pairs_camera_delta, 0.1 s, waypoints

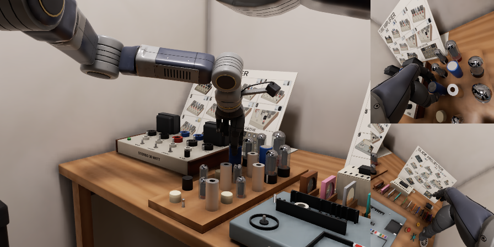R 402 -94 476, 0 98 22, 69 -15 71, 96, tips 15 -12 123, 21 106 124, 4 106 125, -13 107 122, -28 104 102. L 133 65 911, 0 98 22, -22 21 -95, 27, tips 15 -26 124, 24 -68 125, 6 -68 125, -10 -40 62, -21 -40 56. Base. Camera 342, 0 -98 -22

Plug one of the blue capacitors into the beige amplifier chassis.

R: position x=+0 y=+0 z=+0 rotation rx=+0.0 ry=+0.0 rz=-0.1 | L: position x=-1 y=-30 z=-5 grip=-14 thumb thumb_x=+1 thumb_y=-11 thumb_z=-3 index index_x=-1 index_y=+7 index_z=-2 middle middle_x=+0 middle_y=+7 middle_z=-2 ring ring_x=+0 ring_y=+0 ring_z=-3 little little_x=+0 little_y=+0 little_z=-2 | base forward=+0 left=+0 turn_left=+0.0
